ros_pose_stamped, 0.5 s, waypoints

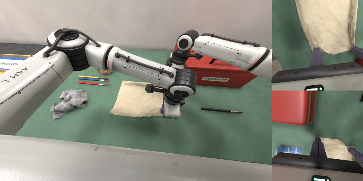R 527 -138 825, 0 5 -100, -100 1 0, 2. L 353 -109 817, 14 -4 -99, 99 -2 14, 0. Base. Head 6 54. Camera 142 7 1268, 58 6 -81, 10 -99 0
right_pose: {position: {x: 0.5265, y: -0.1379, z: 0.8251}, orientation: {x: -0.704, y: 0.709, z: 0.017, w: 0.018}}
right_gripper: {position: 0.0021}
left_pose: {position: {x: 0.3529, y: -0.1085, z: 0.8171}, orientation: {x: 0.712, y: 0.698, z: 0.036, w: 0.062}}
left_gripper: {position: 0.0000}
base: {forward: 0.0000, left: 0.0000, turn_left: 0.000}
head: {pan: 0.101, tilt: 0.949}

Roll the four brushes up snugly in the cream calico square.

right_gripper: {position: 0.0000}
left_pose: {position: {x: 0.3381, y: -0.1135, z: 0.8140}, orientation: {x: 0.712, y: 0.698, z: 0.036, w: 0.062}}
base: {forward: 0.0000, left: -0.0001, turn_left: 0.000}
